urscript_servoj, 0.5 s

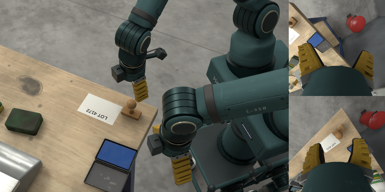R joints -10 28 8 107 -28 55 22, 510 -90 144, 0 0 -100, -23 97 0, 66. L joints -8 18 2 102 -23 65 21, 512 174 220, 0 0 -100, 0 100 0, 87. Torso joints 108. Camera 705 431 912, -23 -51 -83, -93 36 4
servoj([-0.1809, 0.4855, 0.1311, 1.8633, -0.4885, 0.9649, 0.3845]) # right
rq_move(62) # right
servoj([-0.1418, 0.3187, 0.0353, 1.7815, -0.3941, 1.1365, 0.3604]) # left
rq_move(1) # left
set_torso([0.108])

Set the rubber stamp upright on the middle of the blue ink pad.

servoj([-0.1881, 0.5388, 0.1207, 1.8824, -0.5167, 0.9002, 0.3985]) # right
rq_move(65) # right
